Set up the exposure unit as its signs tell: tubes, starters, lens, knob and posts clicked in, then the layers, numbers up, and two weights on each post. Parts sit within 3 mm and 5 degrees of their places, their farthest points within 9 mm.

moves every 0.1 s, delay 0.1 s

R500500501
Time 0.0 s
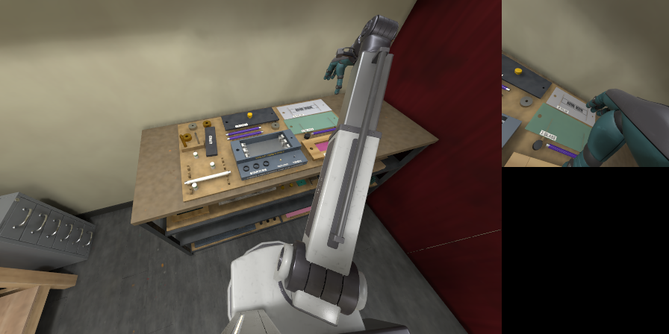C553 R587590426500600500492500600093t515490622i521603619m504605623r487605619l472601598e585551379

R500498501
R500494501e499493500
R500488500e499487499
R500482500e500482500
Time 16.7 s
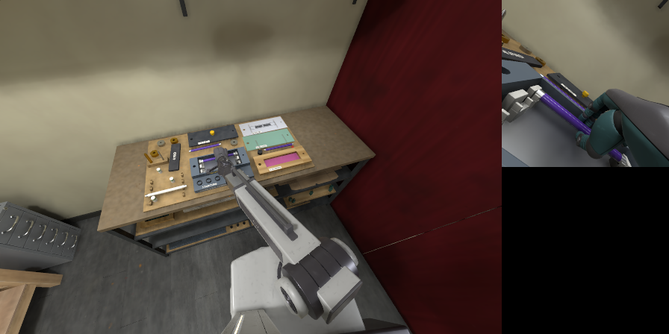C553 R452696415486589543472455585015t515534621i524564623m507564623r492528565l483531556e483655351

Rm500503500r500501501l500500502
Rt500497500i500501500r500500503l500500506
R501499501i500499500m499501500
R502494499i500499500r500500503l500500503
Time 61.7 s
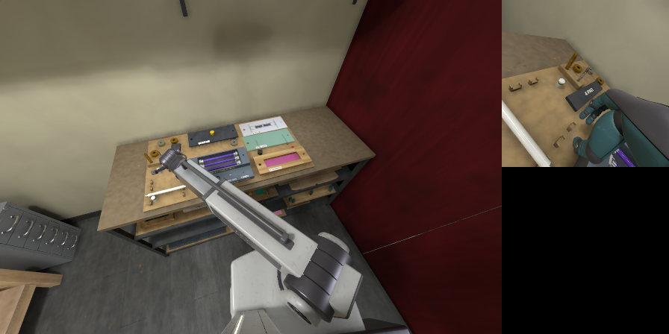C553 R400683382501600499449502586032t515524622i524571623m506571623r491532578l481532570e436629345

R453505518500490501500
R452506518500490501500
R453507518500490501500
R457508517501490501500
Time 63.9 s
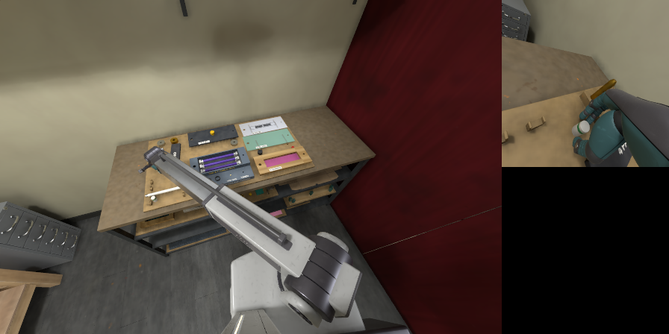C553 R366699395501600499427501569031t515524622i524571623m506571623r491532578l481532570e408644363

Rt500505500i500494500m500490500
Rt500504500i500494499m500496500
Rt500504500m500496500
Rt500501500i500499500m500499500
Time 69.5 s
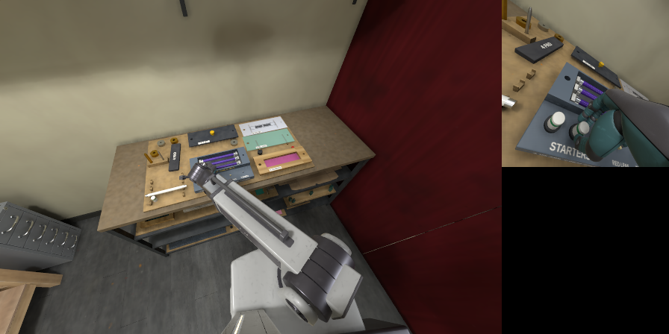C553 R442691375499600499497501600023t515528622i525565623m506566623r492528566l483530557e465636331

R501499501r499502509l499501510
R501495501t500501500
R501490501r499502505l500502505
R500488501r500501502
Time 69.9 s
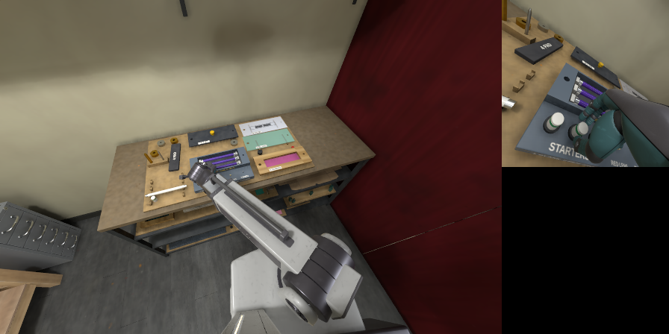C553 R442690375499600499497501600027t515526622i524568623m506569623r492530575l482531567e465635331

R500489501r500501501l501501502
R501493501r500500501l500501502
hold
hold
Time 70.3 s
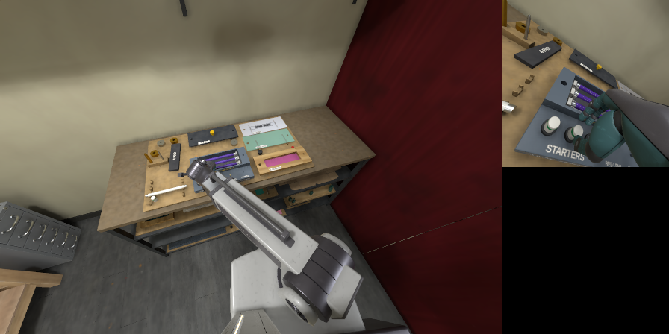C553 R442686375499600499497501600027t515527622i524568623m506569623r491531578l482532570e465632331

hold
Rt500503500i500499500m500497500
Rt500505500i500497500m500496500
Rm500496500
Rt500504500i500497500m500496500
Rt500504500i500497500m500496500
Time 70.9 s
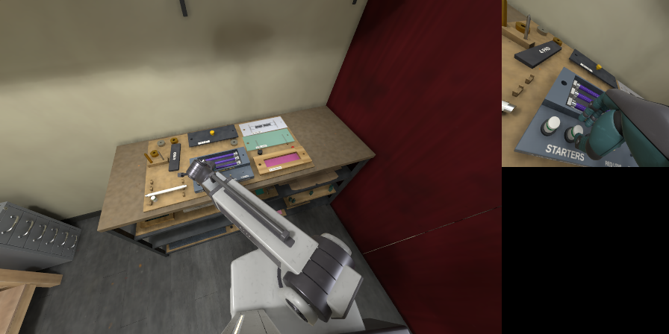C553 R442686375499600499497501600020t515531622i524566623m506565623r491531578l481533570e465632331

Rt500504500i500497500m500496500
Rt500504500i500497500m500496500
Rt500504500i500497500m500496500
Ri500497499m500496500
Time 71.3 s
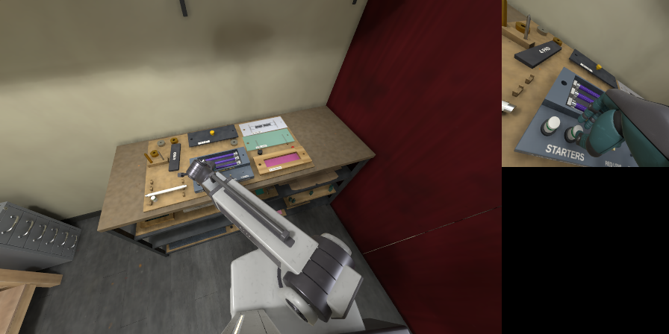C553 R442686375499600499497501600011t515535622i524562623m506560623r491531578l481533570e465632331

Rt500503500i500496499m500497500
hold
Ri500500501
hold
Ri500501500
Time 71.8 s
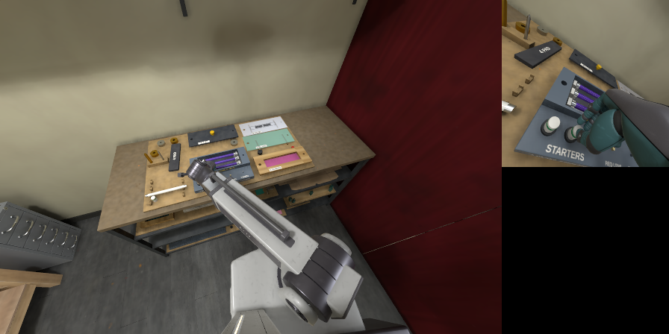C553 R442686375499600499497501600004t515539622i524558622m506557623r491531578l481533570e465632331

Ri500498499
Rt500503499i500499500m500498500r500500499l501500500
Rt501513495i499495499m500494497r500499497l501499498
Rt499500500i500503501m501500500r500500499l501500501
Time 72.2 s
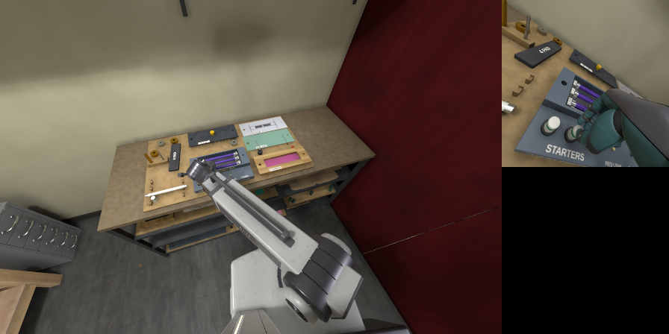C553 R442686375499600499497501600004t515539622i524558622m506557623r491531578l481533570e465632331

Ri500501500m500502501l500500501
Rt499494502i501500500r500500501
R500501500i500498499
R500504499500500499500
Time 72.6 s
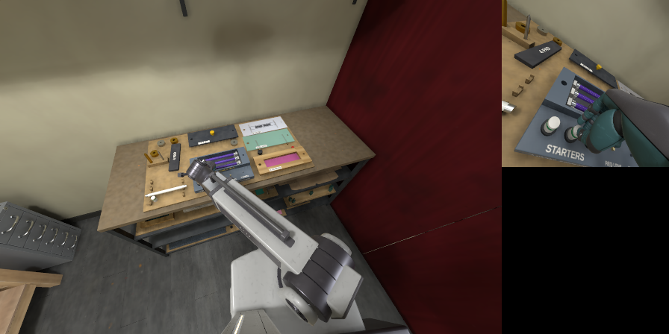C553 R442686375499600499497501600002t515540621i524558622m506556623r491531578l482532570e465632331

R500507499
R500509500500500499500
R501512501t501508497i499504501m500494498r500500498l501500500
R501515501t502509497i499503501m500493497r500499497l501500498
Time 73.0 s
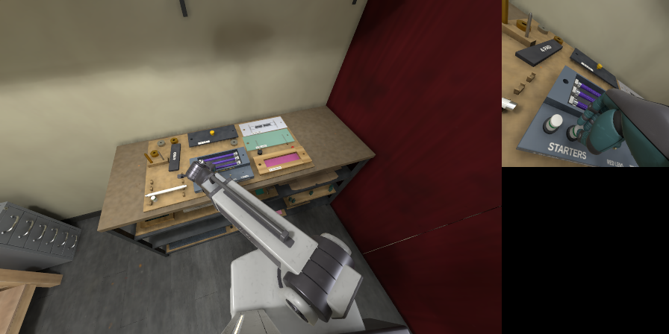C553 R442687375500600499497501600003t514539621i524557621m506558624r491531578l482532570e464633331

R500517501t502509497r500499496l501499497
Rt502510497i500499500m500491496r500499496l501499497
R500516502t502511497m499490496r500499496l501500497
Rt502512496i500498499m499489495l501500498
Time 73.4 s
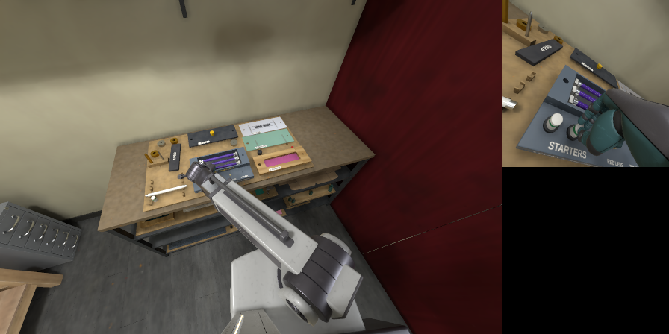C553 R446692375500600499496501600003t515541620i523559622m506560624r492530575l482531567e468639331

Rt502513495m499488495r500500497
R500511502t502510497i500499500m500491496
R501501502t502500500i500505501m501499498r500501501l500501502
R500491502500498500500t501488501i501511501m501508499r500501503l500500504
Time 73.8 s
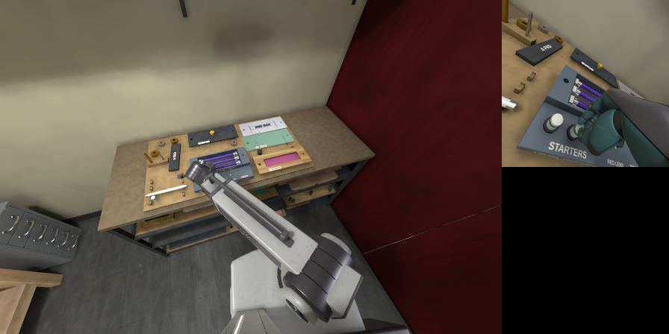C553 R441688375500600499497501600003t514541620i523558622m506559623r492530573l482531565e464634332

R499481501500495500500t501484502i501512501m500512500l500500504
R494478497500490501500t500484502m500512501r500501503l500501504
R486486494500485501500t500491501
R477494492500482500500m500502500
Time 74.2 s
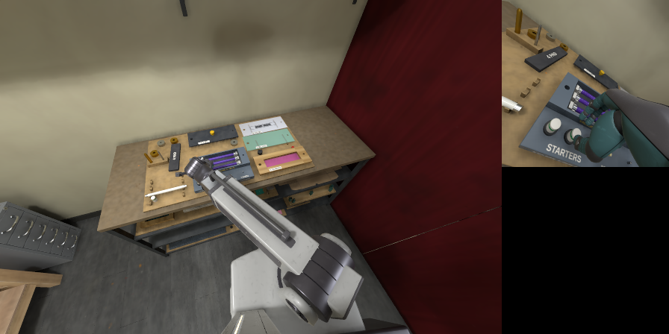C553 R440681374500600499486501599029t515526622i524570623m506570623r492531577l482532569e465628330

R471500490500481500500r500500501
R469503489500481501500
R469504489500481501500
R469504488500480501500
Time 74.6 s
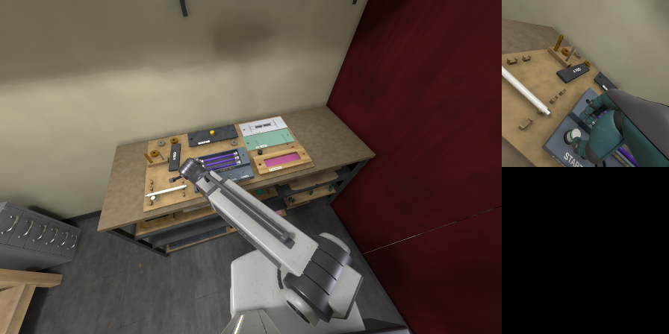C553 R429680370501600499462501593032t515524622i524570623m506571623r492532578l482532570e461627329

R468504489500480501500
R468504489500481501500
R468504489499481500500
R469503489499481500500
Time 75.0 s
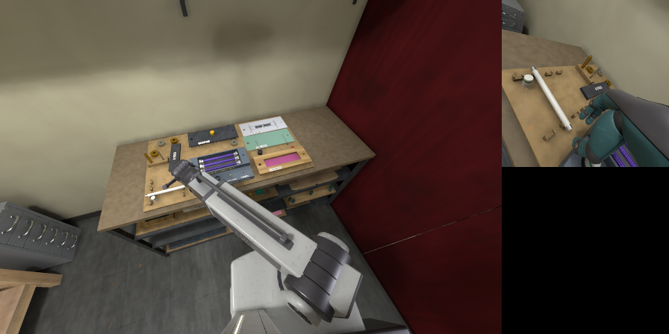C553 R414682364501600500437500578032t515524622i524570623m506571623r492532578l482532570e454629329

R469503489499481501500
R468504488500481501500
R468504489500481501500
R468503489499481501500
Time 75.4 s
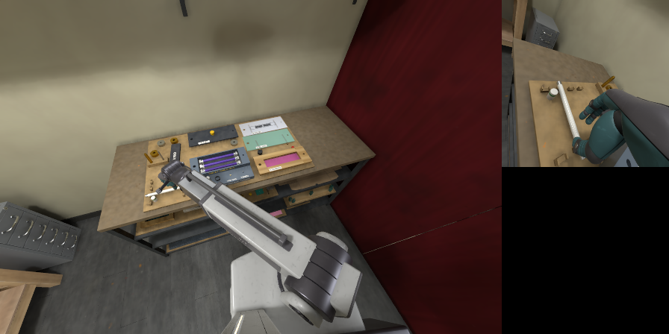C553 R399684358501600500416501554032t515524622i524570623m506571623r492532578l482532570e445630331

R468503489499480501500
R469503489499480501500
R469503489499481500500
R470505490500481500500
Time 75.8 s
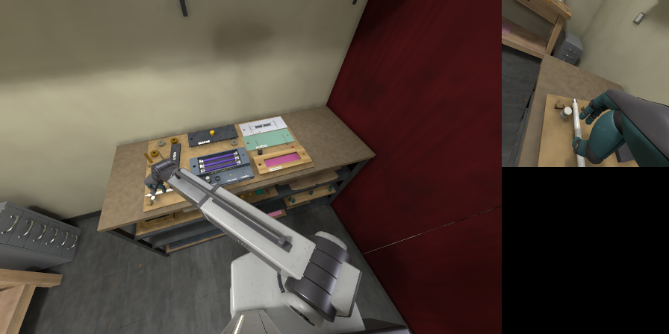C553 R385685353501600500404501527032t515524622i524570623m506571623r492532578l482532570e434632334

R473508490500481501500
R481510493499484501500
R491512497499488501500
R497510500500492501500
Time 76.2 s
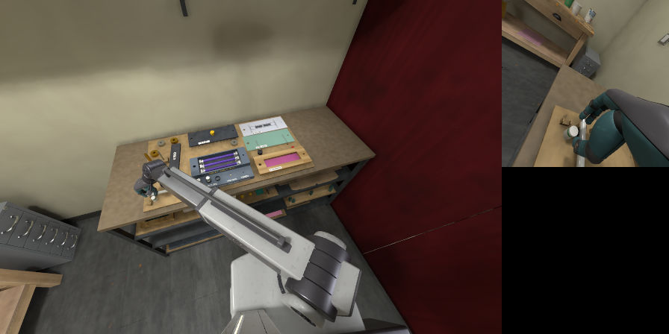C553 R375688349501600500400501504032t515524622i524570623m506571623r492532578l482532570e423635338

hold
hold
hold
R502505501499500499500
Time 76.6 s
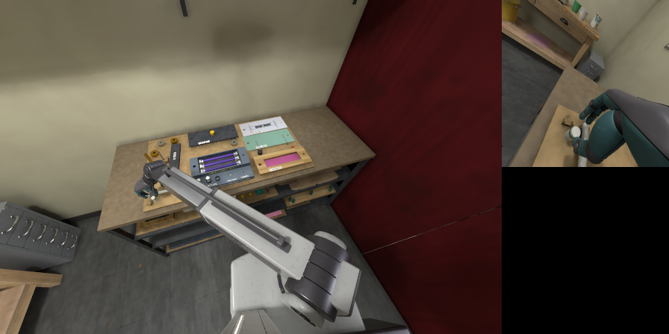C553 R374691349500600500400500497032t515524622i524570623m506571623r492532578l482532570e422637339

R503511501
R502513501
R501513501
R501511501
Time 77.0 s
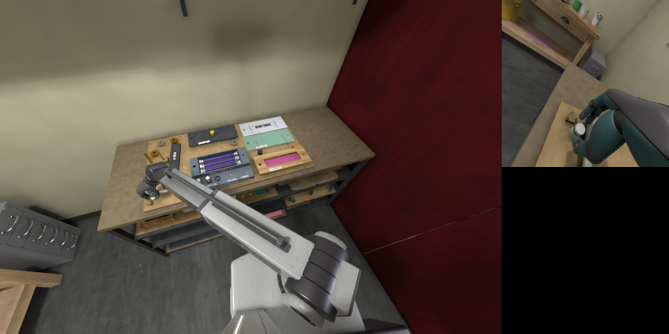C553 R374695349501600500400501497032t515524622i524570623m506571623r492532578l482532570e422640340

R501508501
R501504501
Ri500501500
hold
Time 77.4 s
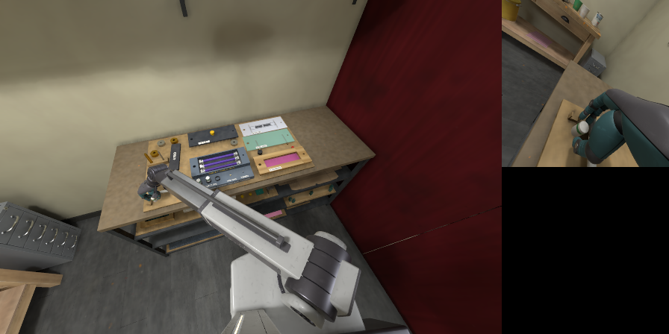C553 R374698349500600500400500497032t515524622i524570623m506571623r492532578l482532570e422643340

hold
Rt500504500i500497500m500496500
Rt500507500i500494500m500492500
Rt500510500i500491500m500490500
R501503501t500505500i500495500m500494500
Rt500504500i499492499m500496500
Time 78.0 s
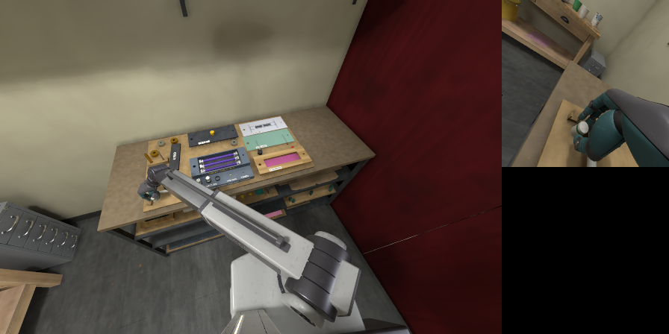C553 R374698349500600500400500497024t515528622i524569623m506566623r492532578l482532570e422643340

Rt500503499i499494499m500497499
Rt501512496i498490498m500493497r500499496l501499498
Rt502520492i498486497m499489495l501499496
Rt502521491i498485497m499488495r500499496l502499496
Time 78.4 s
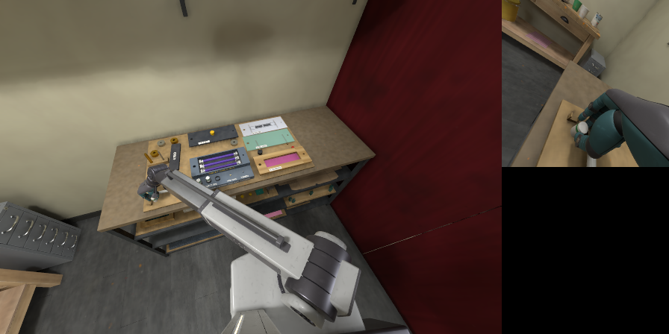C553 R374698349500600499400500497017t515533622i524567623m506562623r492531578l482532570e422643340

Rm499486494r500499496l502499496
Rt501518492r500499496l502500496
Rr500499496l501499496
Rr500499496l501499496
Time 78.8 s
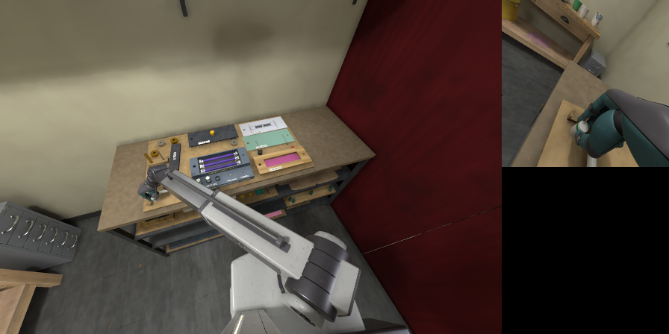C553 R374698349500600500400500497012t516535621i524563623m506561623r492530573l483531564e422643340

R502498501500501499500t500519492r500499496l500499496
R502491501
R504483501500504499500i499491498r500499496
R509480502500510500500t501519492i499492498m500488495r500499496l500501498
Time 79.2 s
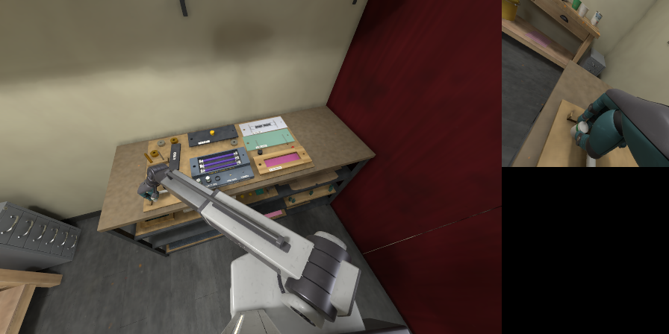C553 R374697349501600499400501498012t515534621i524562623m506561623r492529569l483530560e422642340

R518483503500515500500
R527488505500517500500t500517493i498493498m500489495r500500497
R533493506500518500500t500516494i498494499r500500497
R535495506500518500500m499490495l501500500
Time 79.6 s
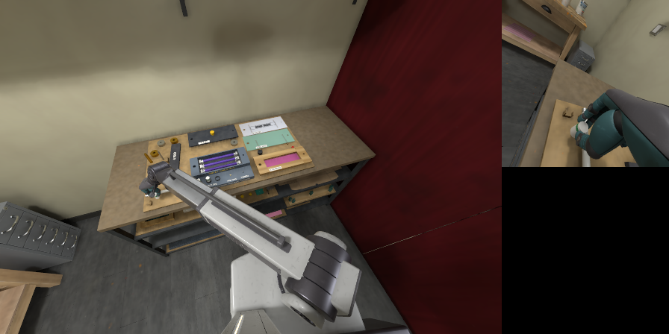C553 R381690350501600499402501517012t515534621i524562623m506561623r492528566l483531557e430635335

R535495506500518499500t500516494r499501498
R536495507500518499500t500517494
R536495507500518500500t501518492i499493498m500489495
R535495507500518500500t501520492r500500498
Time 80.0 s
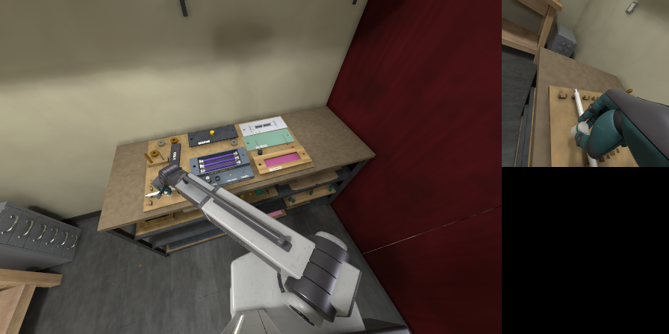C553 R396687352501600499410501543013t515533621i523562623m505561623r492529565l483531557e443633330

R535495507500518499500i499492498m500488495
R534495508500518499500t501520492i499491498
R534494510500519499500
R534494511500519499500
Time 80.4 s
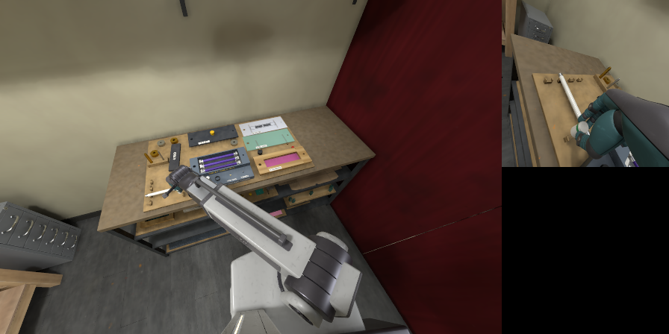C553 R411685355500600499425501566012t515534621i524562623m506561623r492529564l483531556e454631325

R533495512500518499500
R532494514500518499500t501519492i499493498
R532494516500518499500t501518493
R531494517500518500500
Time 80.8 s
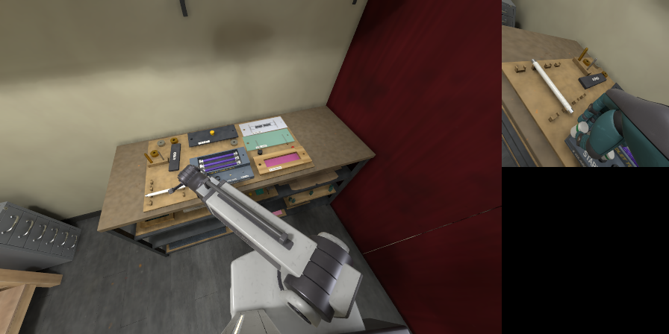C553 R425683360500600498446502584012t515534621i524562623m506561623r492529564l483531556e463629324

R530494518500518500500t501517494i498494499m500489495
R530493520500518499500
R529493521500518499500t500516494
R529494521500518499500i499494499
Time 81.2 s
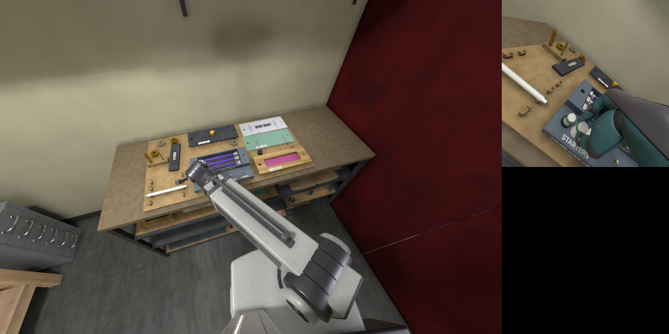C553 R438680367499600498471502596013t515534622i524562623m506561623r492529564l483531556e469627326

R528497520500519499500
R524501518500519499500t501517493
R519507515500518499500
R514514511500517499500
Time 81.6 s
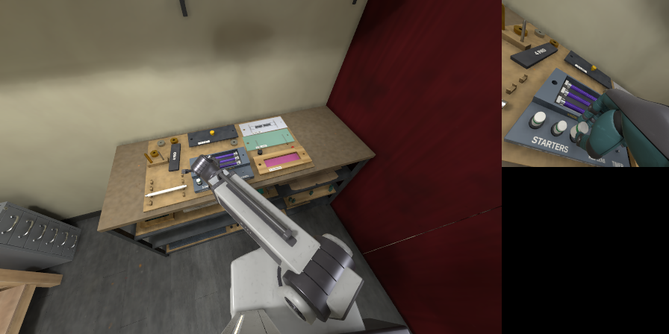C553 R449678374499600498495502600013t514533622i524562623m506561623r492529564l483531556e472625330

R509517507500515499500
R505516504500511500500
R502511502500507500500
hold
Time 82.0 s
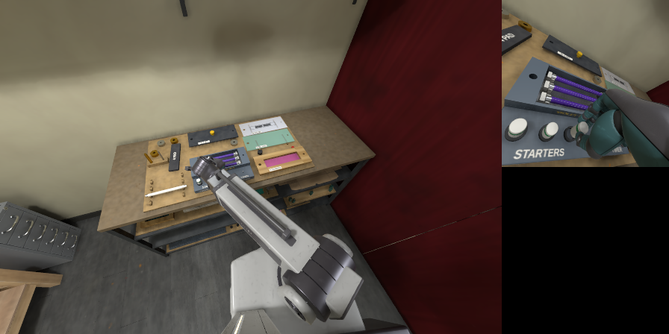C553 R454684378499600499519502598013t515534621i524562623m506561623r492529564l483531556e470631333

R501501501t501518493m500488495
R501500501
hold
R500501501
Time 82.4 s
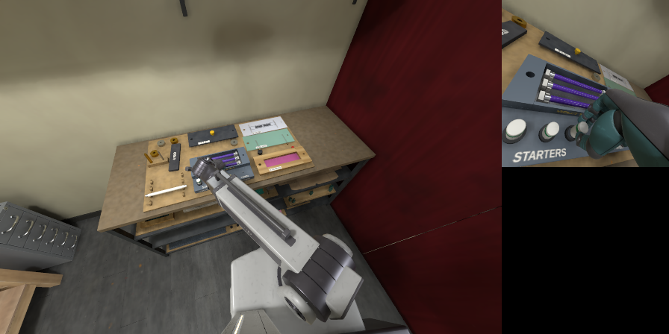C553 R454686378499600499523502597013t515534621i524562623m507561623r492529564l483531556e469632333

R500502501501500499500t501517494
R500504501502500499500
R500506501
R501508501
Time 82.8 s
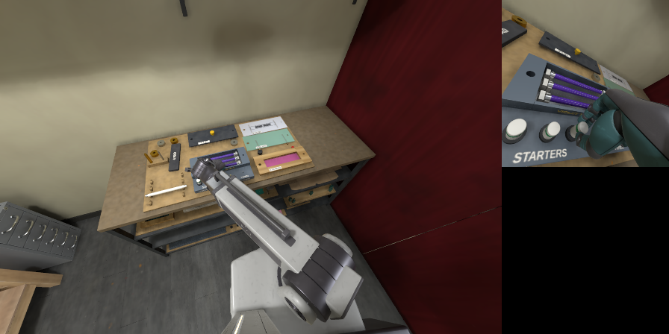C553 R454687378500600500523500597013t514533622i524561623m507561623r492529564l483531556e469633333

R501508501t501516494i499496499m498489495
R501506501
hold
hold
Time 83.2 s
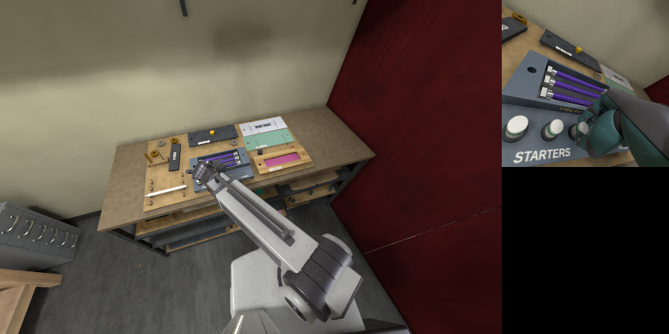C553 R454690378500600500523500597013t514533622i524562623m506561623r492529564l483531556e469636333

Rt501513495m500492496
Rt500505499i500499500m500497499r500500499l500500501
Rt500499500i500501500m500501500r500500501l500500501
Rr499500500l501500500
Rt500499500i500501500m500501500r500500499l501500500
Ri500501500m500501500r500500499
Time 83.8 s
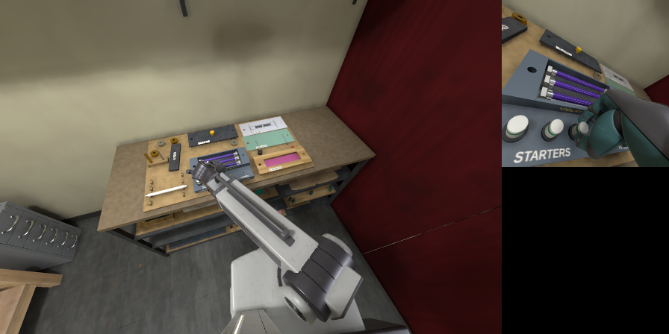C553 R454690378500600500523500597015t515532622i524563623m505562623r492528565l483531557e469636333

Rt500497500i500503500m500503500
Rt500494500i500506500m500507500r500500503l500500503
Ri500505500m501506500l499500508
Rt500497500r499502509l499500507
Rm501501500r499501506l500501509
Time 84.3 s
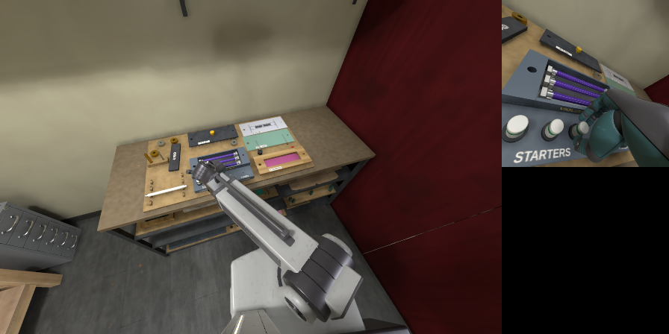C553 R454690378500600500523500597026t514527622i524568623m505568623r493528567l483530559e469636333

Rt501501500
R501499501r500501503l500502505
R501495501r500501503l500502504
R500491501r500501503l500501502
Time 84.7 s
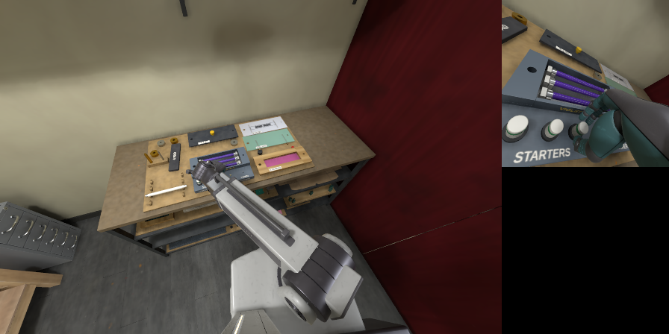C553 R454690378500600500523500597027t515526622i524569623m506569623r492530574l482531567e469636333

R500490501r499501503l500501502
R501491501
R501495501l500500502
hold
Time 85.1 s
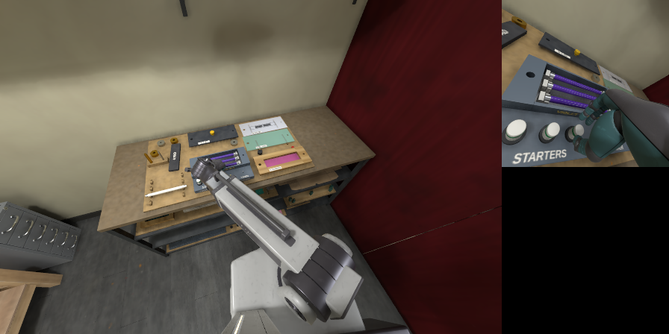C553 R454686378500600500523499597027t515527622i524569623m506569623r491531578l482533570e469632333

hold
Rt500502500i500498500m500498500
Rt500505500i500494500m500495500
Rm500495500
Rt500505500i500494499m500495500
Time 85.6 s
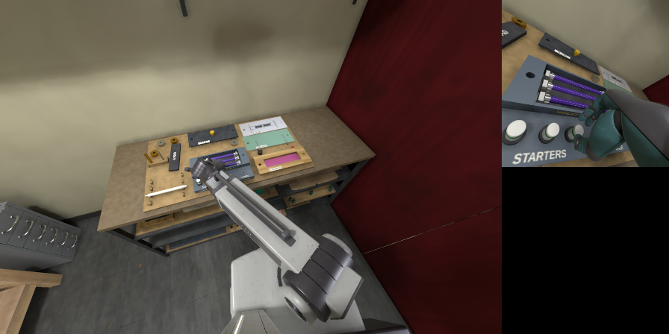C553 R454686378500600500523500597021t515529622i524566623m506566623r491531579l481532571e469632333

Rt500504500i500494499m500495500
Rt500504500m500495500
Rt500504500i500498500m500495500
Rt500504500i500498500m500496500
